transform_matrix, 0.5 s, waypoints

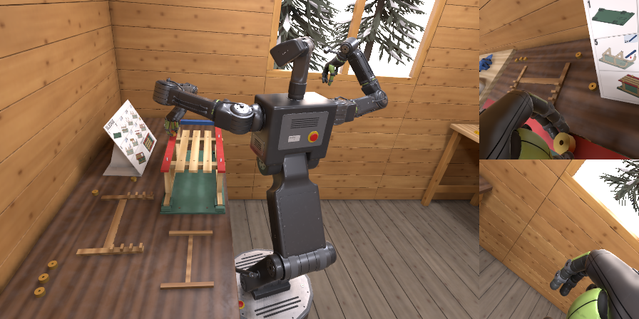R 360 -403 479, 0 0 -100, 98 -18 0, 34, tips 15 22 125, 24 71 126, 6 72 126, -10 40 66, -22 39 60. L 445 404 221, 0 0 -100, 55 -84 0, 21, tips 15 -30 125, 24 -65 126, 6 -66 125, -10 -41 66, -22 -39 59. Base. Camera -916 617 831, 80 -35 -48, -36 -93 7
right matrix: 0.177 0.984 -0.001 0.360 0.984 -0.177 0.000 -0.403 0.000 -0.001 -1.000 0.479; gripper: 0.034; thumb: 0.015 0.022 0.125; index: 0.024 0.071 0.126; middle: 0.006 0.072 0.126; ring: -0.010 0.040 0.066; little: -0.022 0.039 0.060
left matrix: 0.835 0.550 0.001 0.445 0.550 -0.835 -0.002 0.404 0.000 0.002 -1.000 0.221; gripper: 0.021; thumb: 0.015 -0.030 0.125; index: 0.024 -0.065 0.126; middle: 0.006 -0.066 0.125; ring: -0.010 -0.041 0.066; little: -0.022 -0.039 0.059
base: 0.000 0.000 0.000

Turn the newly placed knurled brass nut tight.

right matrix: 0.177 0.984 0.000 0.360 0.984 -0.177 0.000 -0.403 0.000 0.000 -1.000 0.479; gripper: 0.035; index: 0.024 0.072 0.126; middle: 0.006 0.071 0.126; little: -0.021 0.039 0.059
left matrix: 0.999 0.039 0.003 0.444 0.039 -0.999 -0.001 0.406 0.003 0.001 -1.000 0.223; gripper: 0.005; thumb: 0.016 -0.038 0.122; index: 0.023 -0.060 0.124; middle: 0.006 -0.061 0.123; ring: -0.010 -0.041 0.060; little: -0.020 -0.039 0.054
